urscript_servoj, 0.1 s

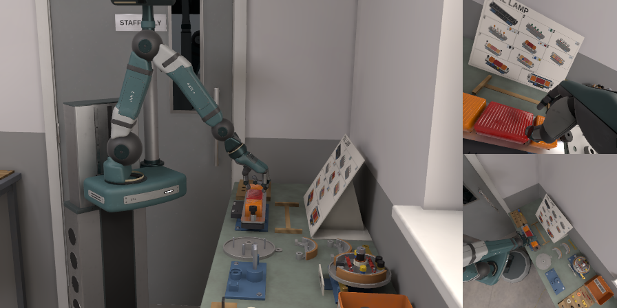R joints -51 8 136 1 27, 315 354 108, -20 18 -96, 87 49 -9, 24, tips 15 19 124, 15 73 125, 6 43 74. Torso joints 644. Base. Camera 1561 -792 627, -75 62 -23, 64 77 1
servoj([-0.8817, 0.1386, 2.3805, 0.0143, 0.4642])
rq_move(191)
set_thumb([0.015, 0.019, 0.124])
set_index([0.015, 0.073, 0.125])
set_middle([0.006, 0.043, 0.074])
set_torso([0.644])
set_base([0.000, 0.000, 0.0000])

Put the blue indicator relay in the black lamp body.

servoj([-0.9611, 0.1544, 2.3657, -0.0117, 0.3671])
rq_move(217)
set_thumb([0.016, 0.029, 0.122])
set_index([0.016, 0.062, 0.123])
set_middle([0.006, 0.043, 0.072])
set_base([0.000, 0.000, -0.0001])
